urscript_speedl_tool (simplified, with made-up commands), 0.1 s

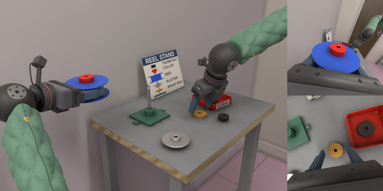R 184 384 791, -21 92 33, 84 0 54, 67. L -161 248 656, 64 14 75, 76 0 -65, 87. Camera 418, -1 39 92, 100 4 0

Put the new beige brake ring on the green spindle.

right: speedl(in_tool([-0.013, 0.002, 0.052, 0.00, 0.00, 0.00]), a=5)
right: rq_move(100)
left: speedl(in_tool([0.000, 0.000, 0.000, 0.00, 0.00, 0.00]), a=5)
left: rq_move(67)
